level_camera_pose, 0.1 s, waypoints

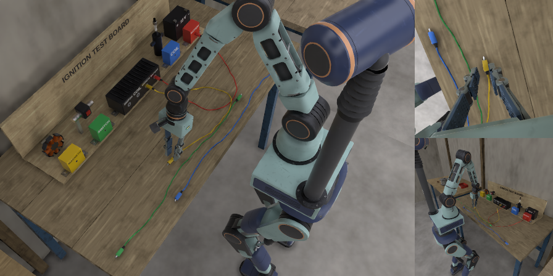R -115 1204 745, -12 98 -17, -82 0 57, 23. Base. Camera 2078, 0 83 56, 100 0 0
R471801436488598483418500557023 B500500500

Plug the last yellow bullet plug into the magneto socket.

R471807437488598483421500561024
